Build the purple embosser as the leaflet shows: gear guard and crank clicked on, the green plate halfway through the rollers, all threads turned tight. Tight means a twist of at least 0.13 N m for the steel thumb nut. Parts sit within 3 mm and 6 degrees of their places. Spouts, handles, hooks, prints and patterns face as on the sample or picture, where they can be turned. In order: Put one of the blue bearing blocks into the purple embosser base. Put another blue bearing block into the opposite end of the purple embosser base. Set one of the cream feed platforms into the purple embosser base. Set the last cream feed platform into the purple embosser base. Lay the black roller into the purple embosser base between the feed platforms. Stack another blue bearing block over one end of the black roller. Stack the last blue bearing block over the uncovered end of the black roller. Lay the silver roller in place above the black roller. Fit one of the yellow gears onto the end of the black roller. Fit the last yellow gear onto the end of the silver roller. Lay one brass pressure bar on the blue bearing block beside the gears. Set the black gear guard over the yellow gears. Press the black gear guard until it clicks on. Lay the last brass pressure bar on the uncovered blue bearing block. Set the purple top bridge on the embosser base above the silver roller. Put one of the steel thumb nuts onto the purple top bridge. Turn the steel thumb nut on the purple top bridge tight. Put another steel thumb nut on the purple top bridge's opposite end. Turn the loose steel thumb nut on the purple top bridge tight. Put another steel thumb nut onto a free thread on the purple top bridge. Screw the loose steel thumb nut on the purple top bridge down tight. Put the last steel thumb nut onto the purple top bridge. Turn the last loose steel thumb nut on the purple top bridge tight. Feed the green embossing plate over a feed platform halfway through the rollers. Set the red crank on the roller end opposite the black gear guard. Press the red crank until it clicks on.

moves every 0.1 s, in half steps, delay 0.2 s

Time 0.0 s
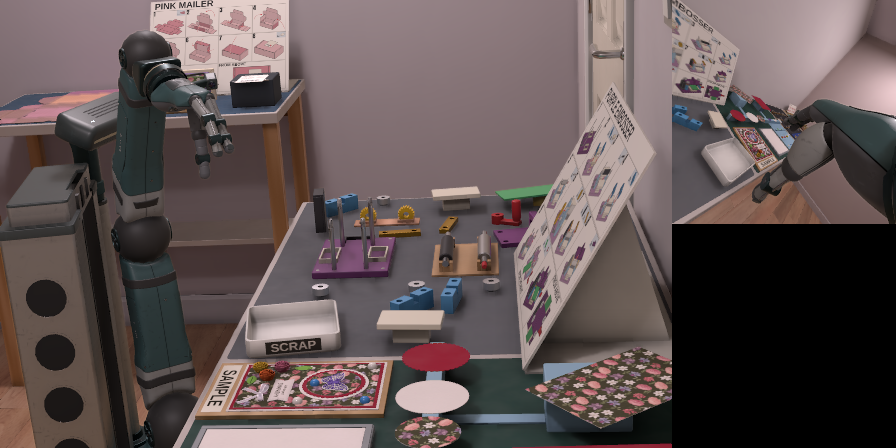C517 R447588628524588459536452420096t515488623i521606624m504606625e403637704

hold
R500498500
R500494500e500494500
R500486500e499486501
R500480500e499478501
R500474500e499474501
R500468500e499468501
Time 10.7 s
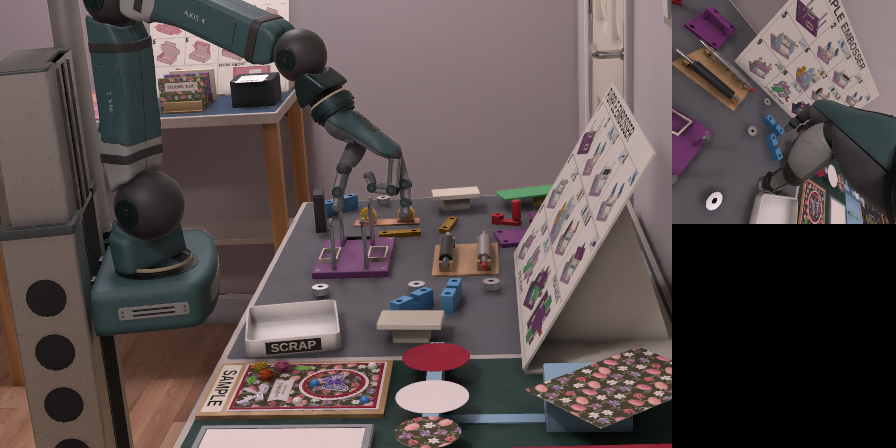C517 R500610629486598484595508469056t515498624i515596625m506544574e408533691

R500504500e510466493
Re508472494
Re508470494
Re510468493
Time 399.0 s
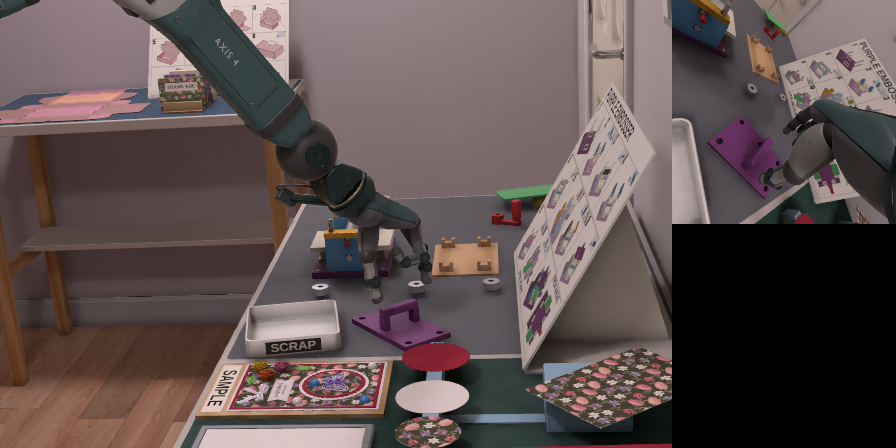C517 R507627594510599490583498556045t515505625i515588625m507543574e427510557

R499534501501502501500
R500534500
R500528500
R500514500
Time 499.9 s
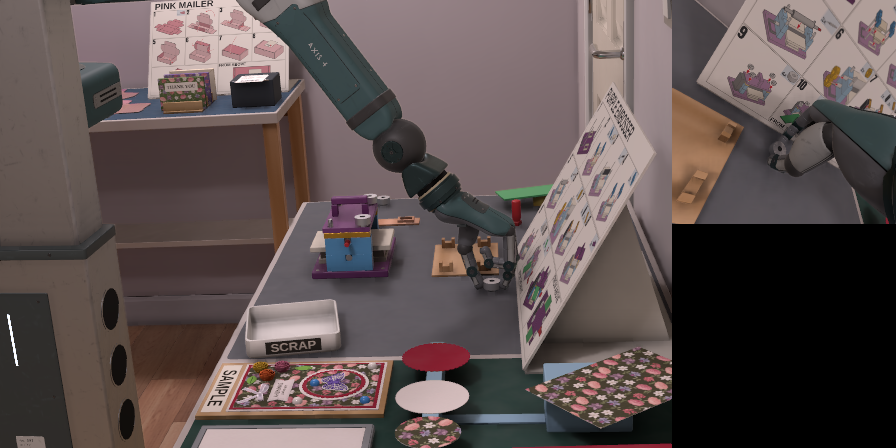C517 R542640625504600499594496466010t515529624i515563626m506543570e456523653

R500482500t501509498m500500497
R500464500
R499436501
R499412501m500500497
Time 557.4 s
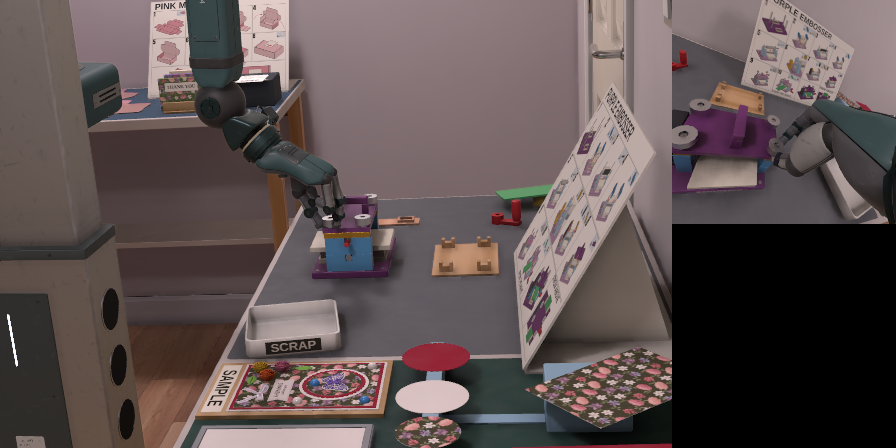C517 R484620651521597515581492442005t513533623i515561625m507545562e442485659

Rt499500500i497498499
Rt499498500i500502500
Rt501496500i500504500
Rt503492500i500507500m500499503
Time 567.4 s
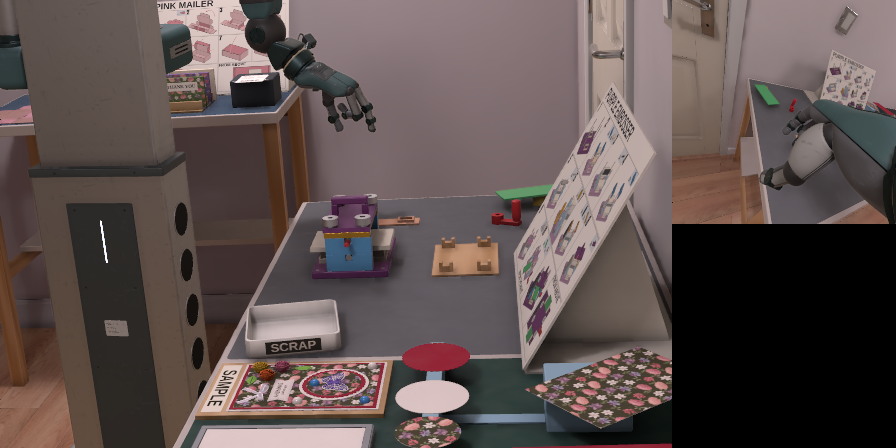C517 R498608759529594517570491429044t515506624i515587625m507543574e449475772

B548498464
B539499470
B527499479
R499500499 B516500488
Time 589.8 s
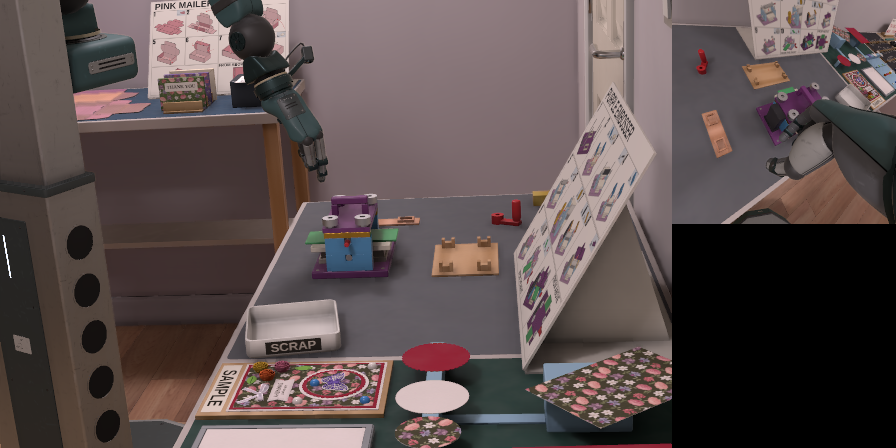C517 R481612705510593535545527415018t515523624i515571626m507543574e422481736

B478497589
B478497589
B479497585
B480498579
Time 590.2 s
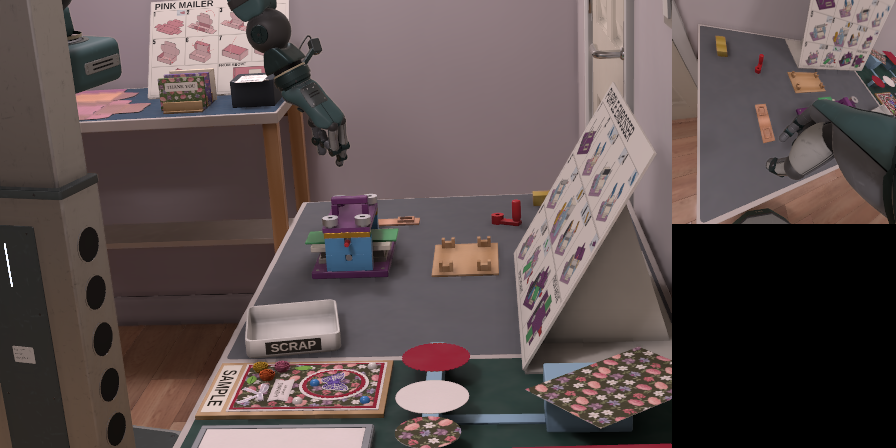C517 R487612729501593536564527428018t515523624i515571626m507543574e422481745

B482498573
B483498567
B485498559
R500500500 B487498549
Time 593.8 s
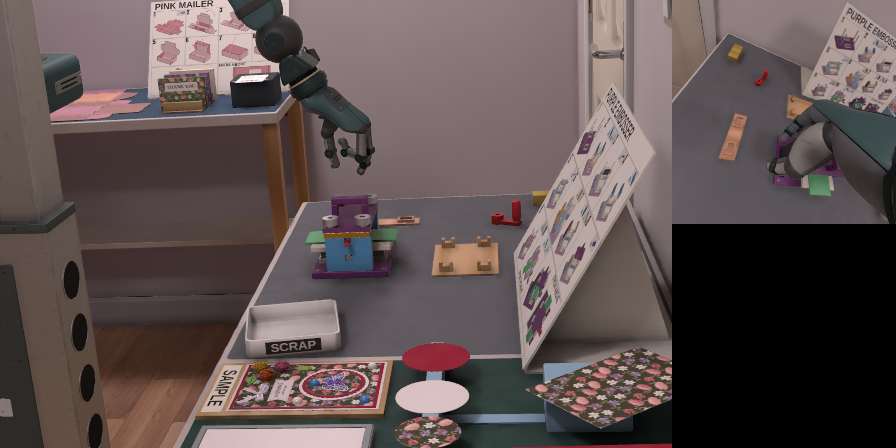C517 R495611698495597524587516454018t515523624i515571626m507543574e421484705

R545498507480470489500
R547500509480470489500
R547500509479470491500
R544500509479470491500
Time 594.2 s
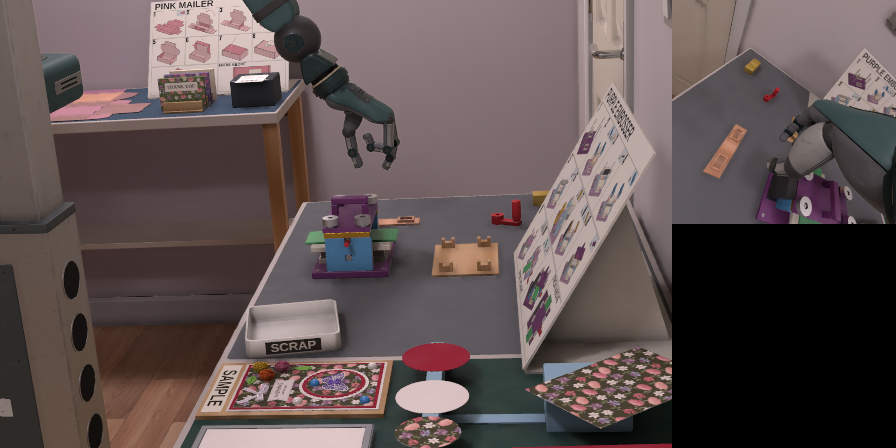C517 R506611699498600507597503477018t515523624i515571626m507543574e425489707

R545500507479472491500
R547500509479472491500
R546500510477472489500
R544500509477472489500
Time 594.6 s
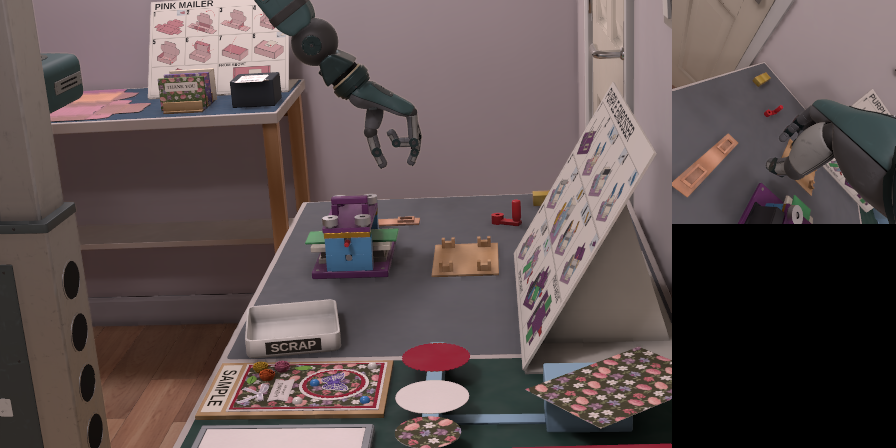C517 R516611700505599491600495499018t515523624i515571626m507543574e428494709

R545500507477472489500
R545500507476474488500
R546502510474474489500
R546502510474474489500
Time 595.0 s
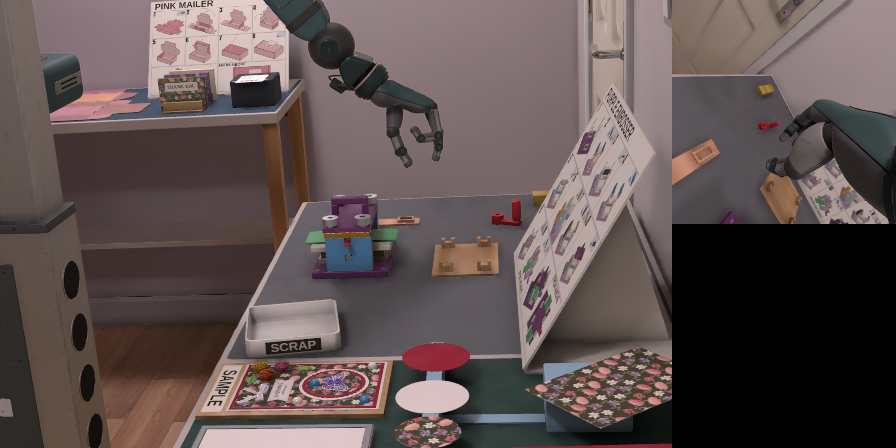C517 R527611701515596476597490521018t515523624i515571626m507543574e431500710

R544502509474474489500
R545502507474476489500
R545502507473476488500
R545502507473476488500
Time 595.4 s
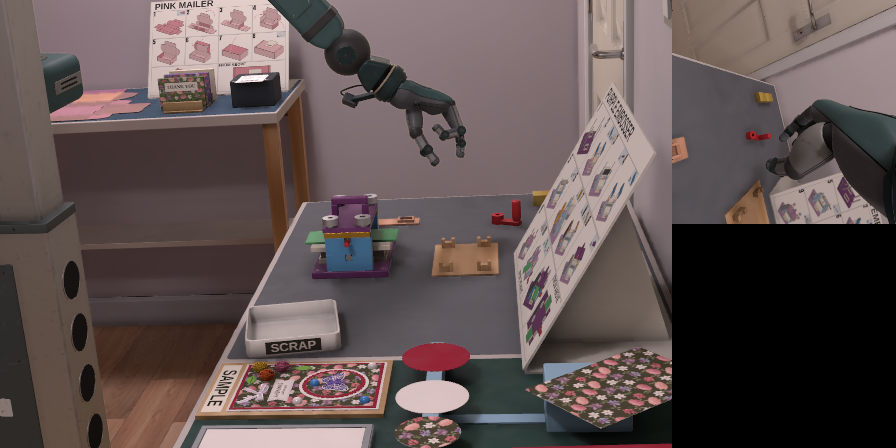C517 R537611702529588462590489542018t515523624i515571626m507543574e434507712

R545504507473478488500
R544506509473480488500
R540510507474482489500
R531524505480486492500
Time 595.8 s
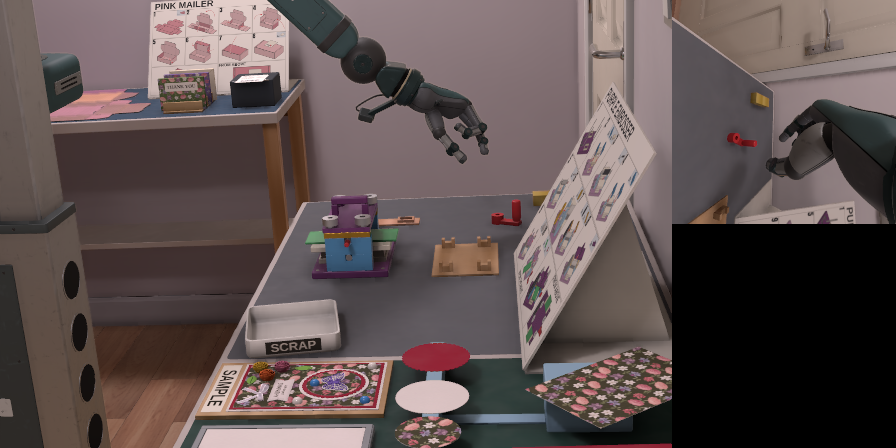C517 R547612703541578452582492557018t515523624i515571626m507543574e436514713

R521544504486490495500
R511568503491494497500
R504580501
R500568503
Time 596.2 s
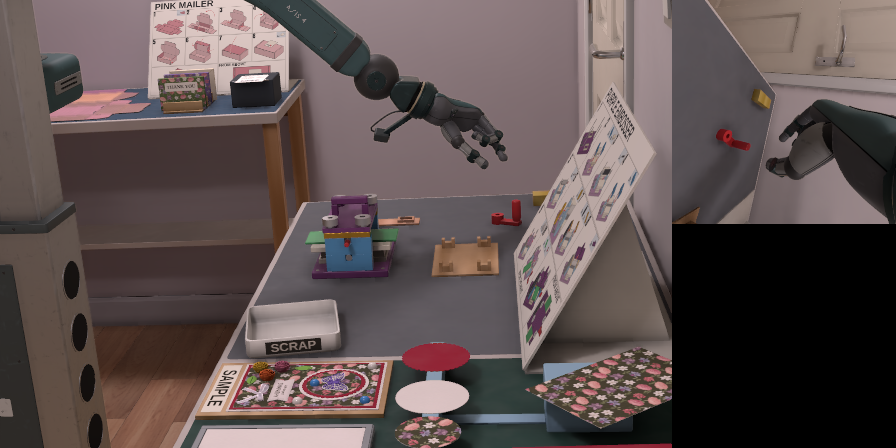C517 R554618704551566446574497567018t515523624i515571626m507543574e438530714

R499544501
R499522501
hold
hold
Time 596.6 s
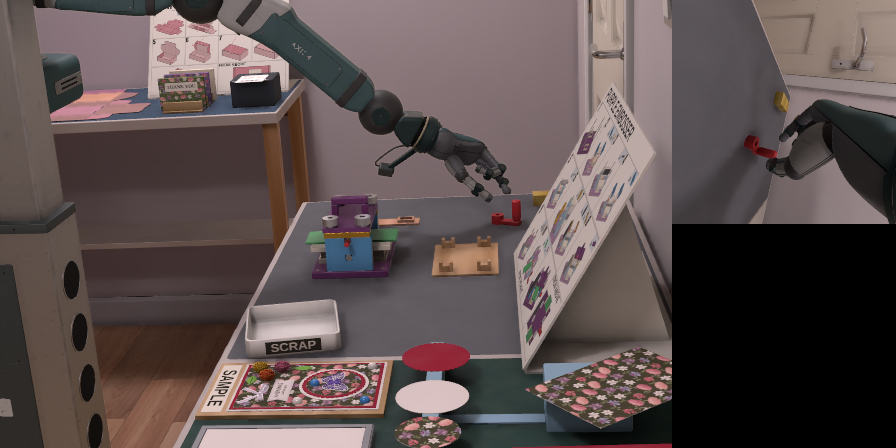C517 R555631704551566445574498567018t515523624i515571626m507543574e438540714

hold
hold
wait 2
R500508500
R501518501501500499500
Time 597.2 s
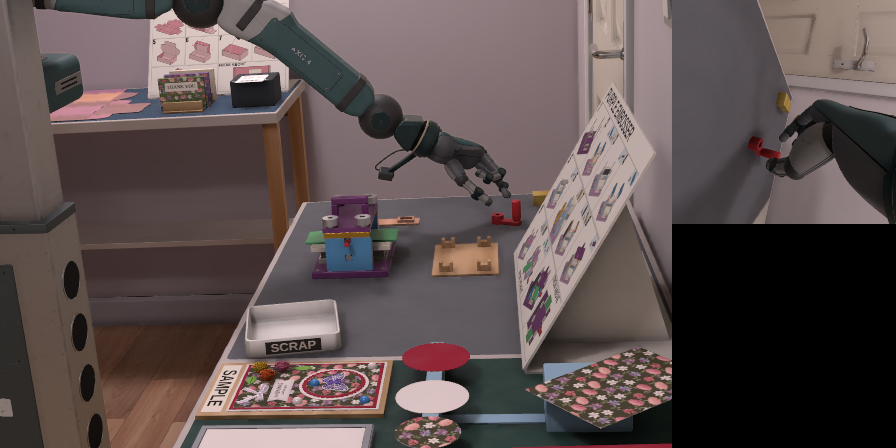C517 R555632704552566445574497567018t515523624i515571626m507543574e438540714

R501528501
R501532501
R500528500
R499520501
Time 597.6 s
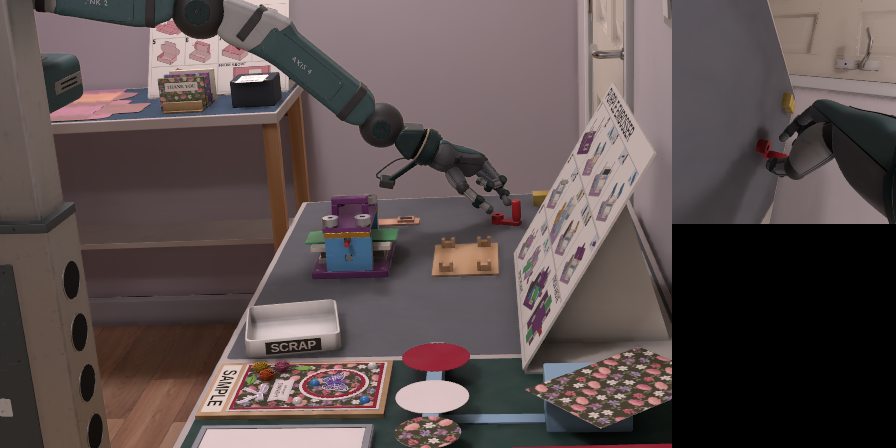C517 R555636704552566446574497567018t515523624i515571626m507543574e438545714

R499510501
hold
R500502500
hold
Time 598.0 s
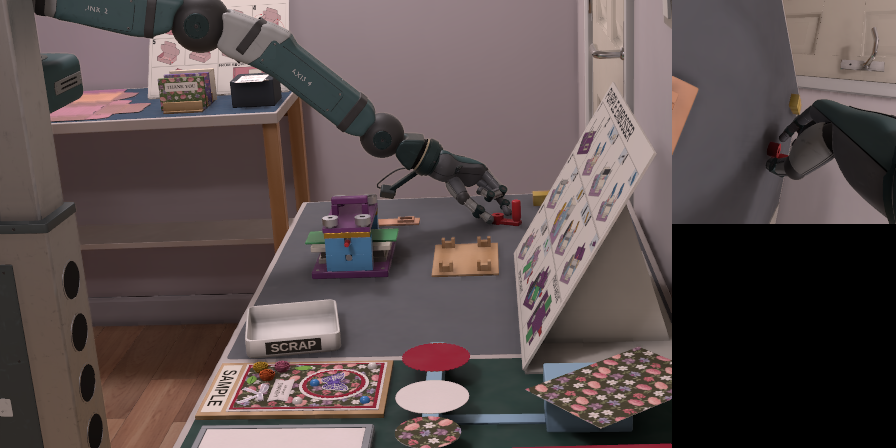C517 R555640704552566446574497567018t515523624i515571626m507543574e437551714

R500500500
hold
hold
hold
Rt500506500i500495500
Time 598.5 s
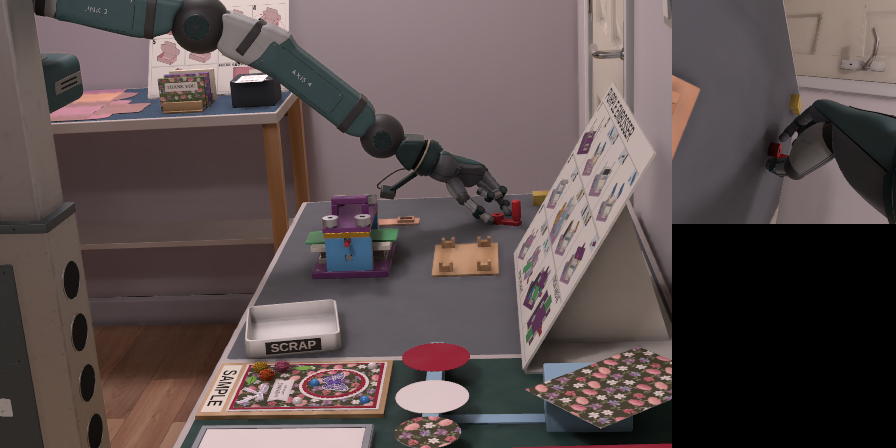C517 R555640704552566446574497567018t515523624i515571626m507543574e437551714

hold
Ri500494500
Rt500504500i500494500
Rt500504500i500494500
Ri500494500
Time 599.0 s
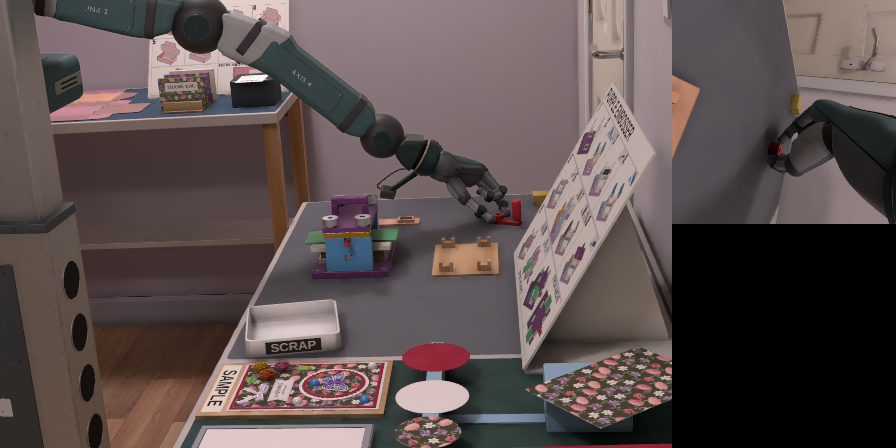C517 R555640704552566446574497567010t515529624i515565626m507543574e437551714

Rt500501499i500496499
Rt501507498i502491497m500500499
Rt501514496i502486495m500500497
Rt502517495i503486495
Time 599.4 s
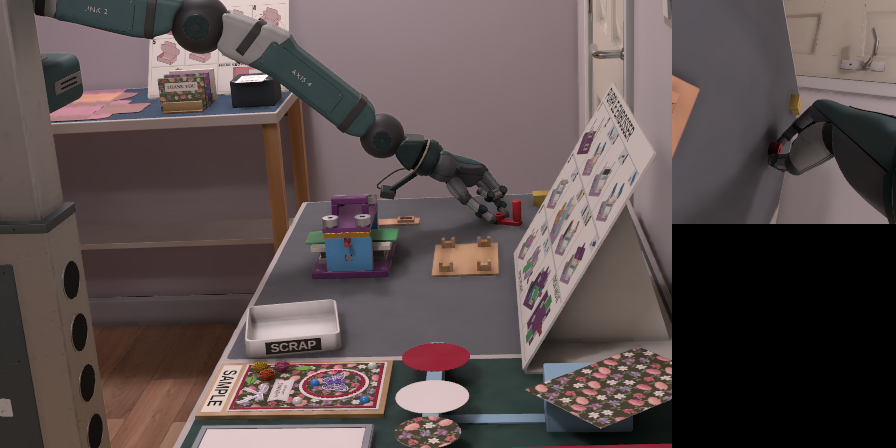C517 R555640704552566446574497567008t515529624i515561626m507543574e437551714

Rt502517495i502486495m500500497
Rm500500497
Ri502485495m500500497
Rm500500497
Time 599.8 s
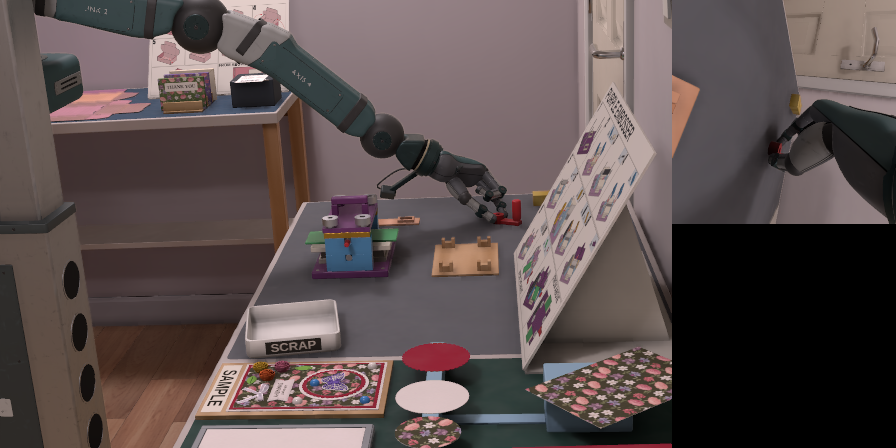C517 R555640704552566446574497567006t515531624i516560625m507543570e437551714

hold
R500492500m500500497
R500478500
R494468500
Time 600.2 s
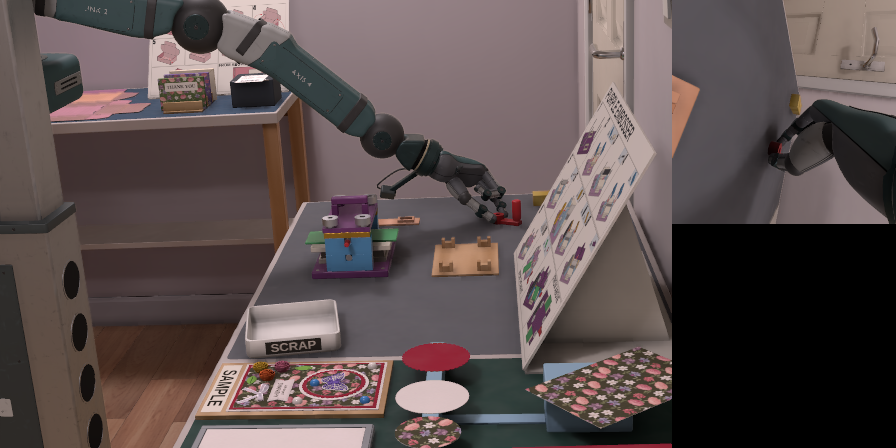C517 R555639704552566446574497567006t515531624i516560625m507544567e437550714

R483466500m500501497
R462474502
R439484503
R418490505
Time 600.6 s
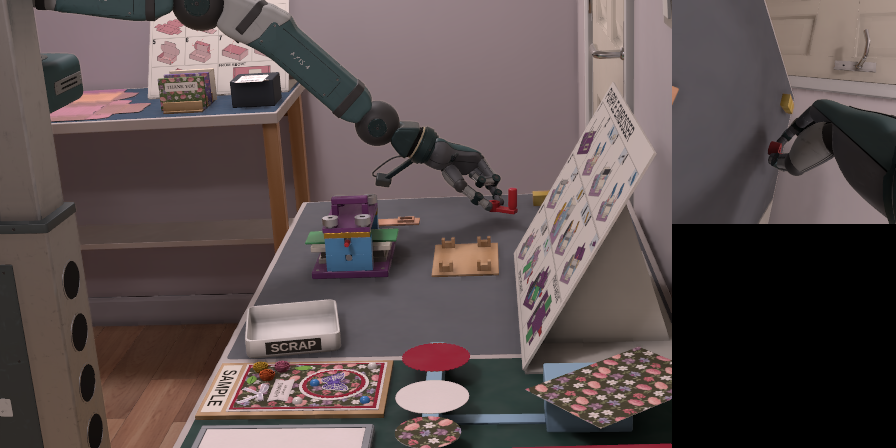C517 R552633705552566446574496567006t515531624i516560625m507544564e438541714

R404494505
R398494503500500500500
R398494503
R397494504
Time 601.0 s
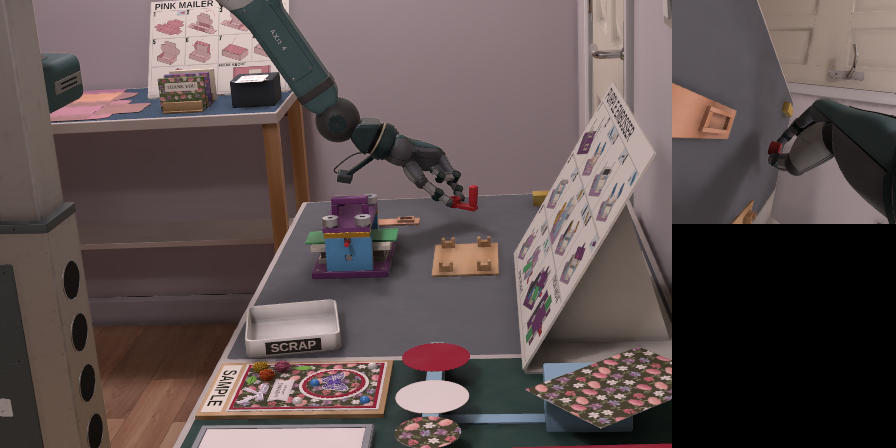C517 R531631706553566446574496567006t515531624i516560625m507545563e437520715

R397496504
R398496503499500501500
R401494503
R400494504500500500500
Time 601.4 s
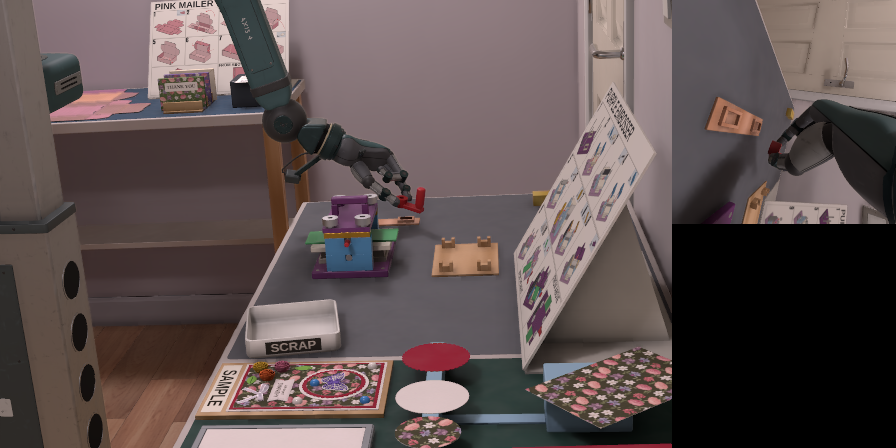C517 R512630708553566446574496567006t515531624i516560625m507545563e435511715

R398496503500500500500
R398496503
R400496504
R400494504500498500500
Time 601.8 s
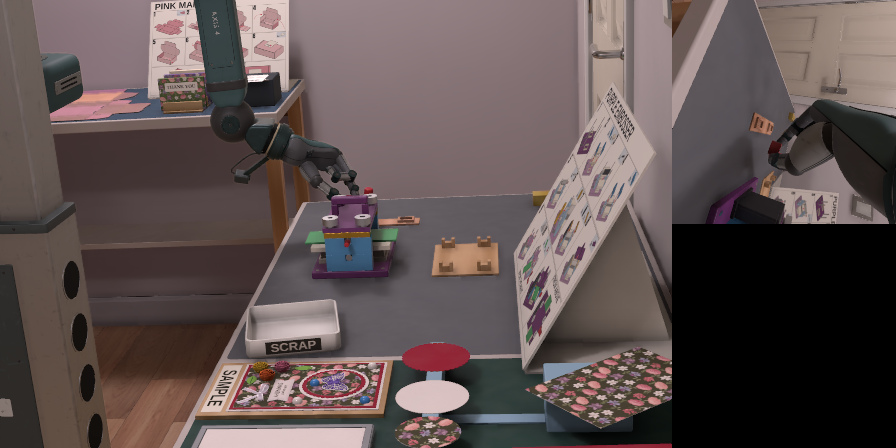C517 R490628709553566447573496568006t515531624i516560625m507545563e433504716

R400494504
R402496504
R407496503
R424496502
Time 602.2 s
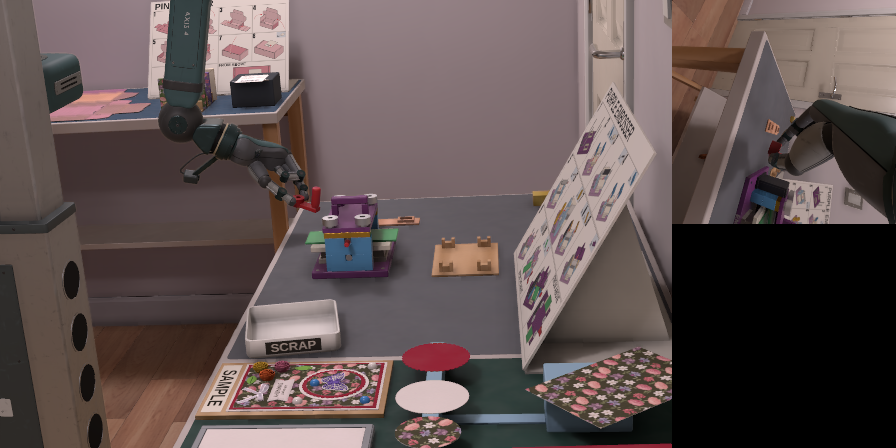C517 R468627711554566447573496569006t515531624i516560625m507545563e432503716

R449498501
R473500499499500501500
R490500499
hold
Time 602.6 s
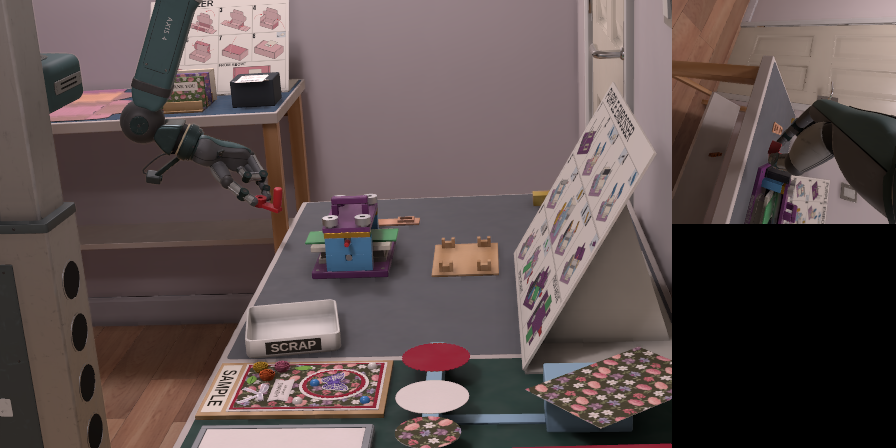C517 R453626711554566447572496569006t515531624i516560625m507545563e433505717

R500500500
hold
B498500501
B491500503
B482500506
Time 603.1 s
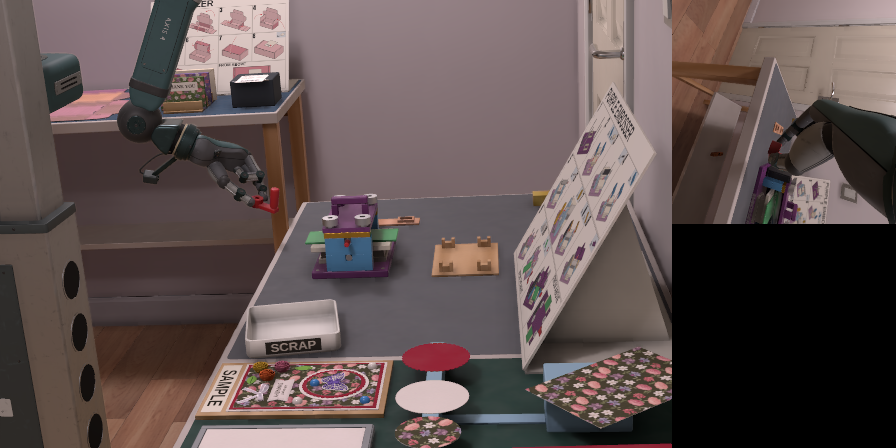C517 R453626711553566447572497569006t515531624i516560625m507545563e433505717

B472500507
B463500508
B455500511
B449500515
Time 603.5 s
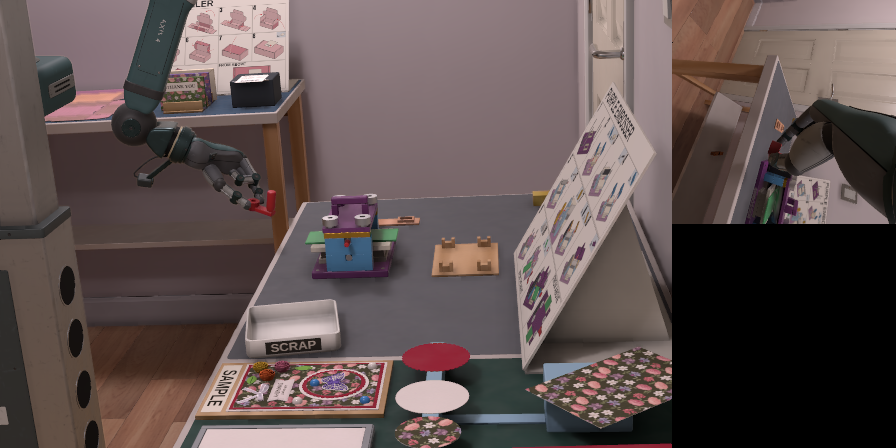C517 R451626704555566449570497572006t515531624i516560625m507545563e431505709

B443500518
B437500521
B434499524
B432499526
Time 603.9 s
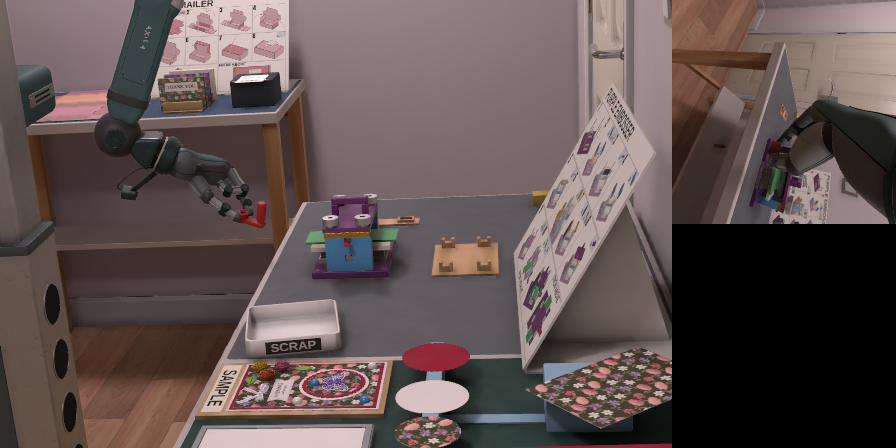C517 R447626688558566452566497575006t515531624i516560625m507545563e428505695

B431499526
B431499525
B433499526
B436499525
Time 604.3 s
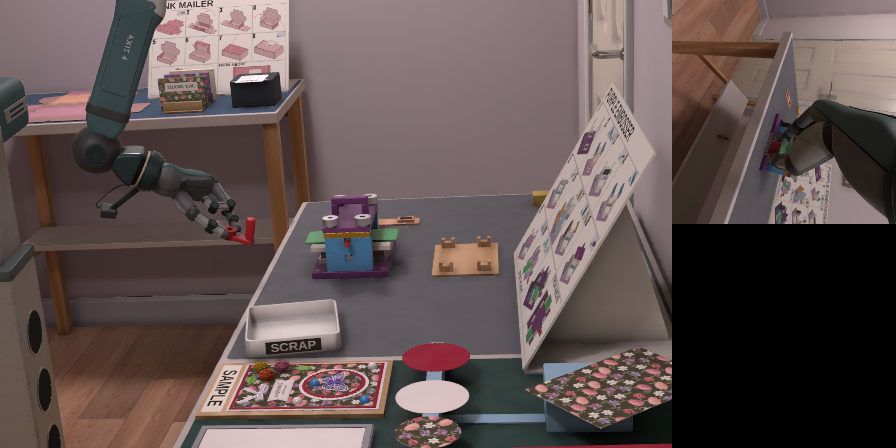C517 R443626663562566457559497580006t515531624i516560625m507545563e424505666

B441499523
B447499521
B454499518
B461500515
